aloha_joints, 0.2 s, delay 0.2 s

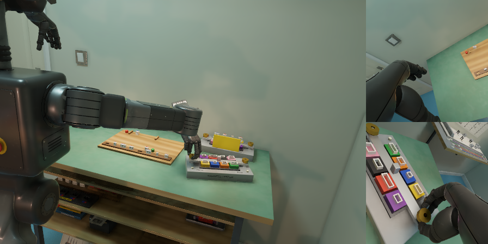R joints 72 52 -79 68 63 -115 153, 448 -491 80, 0 -1 -100, -76 -65 1, 23, tips 13 29 124, 24 67 125, 6 66 125, -10 43 56, -22 42 51. L joints 118 34 -60 106 88 -115 70, 386 124 500, 0 0 -100, -100 0 0, 96, tips 15 12 123, 21 -106 124, 4 -106 125, -13 -107 122, -28 -104 102. Torso joints 313. Base. Camera -558 -544 598, 93 10 -34, 14 -99 9
[2.051, 0.587, -1.051, 1.858, 1.529, -2.010, 1.219, 1.00, 0.015, 0.012, 0.123, 0.021, -0.106, 0.124, 0.004, -0.106, 0.125, -0.013, -0.107, 0.122, -0.028, -0.104, 0.102, 1.251, 0.907, -1.370, 1.187, 1.107, -2.007, 2.670, 0.24, 0.013, 0.029, 0.124, 0.024, 0.067, 0.125, 0.006, 0.066, 0.125, -0.010, 0.043, 0.056, -0.022, 0.042, 0.051, 0.313, 0.000, 0.000, 0.000]

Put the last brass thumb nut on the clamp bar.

[2.050, 0.588, -1.050, 1.860, 1.529, -2.010, 1.220, 1.00, 0.015, 0.012, 0.123, 0.021, -0.106, 0.124, 0.004, -0.106, 0.125, -0.013, -0.107, 0.122, -0.028, -0.104, 0.102, 1.255, 0.901, -1.368, 1.164, 1.125, -2.012, 2.677, 0.29, 0.014, 0.025, 0.124, 0.023, 0.069, 0.125, 0.006, 0.068, 0.125, -0.010, 0.043, 0.056, -0.021, 0.041, 0.052, 0.313, 0.000, 0.000, 0.000]
